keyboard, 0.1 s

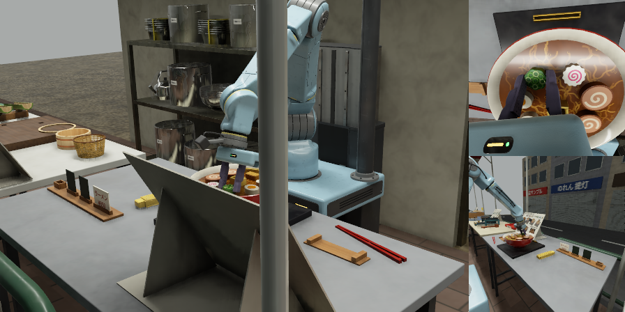R -37 429 1182, -23 93 -30, -81 0 59, 31. Base. Camera 540, -1 29 96, 100 3 0

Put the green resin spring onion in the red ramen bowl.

> f2 x9
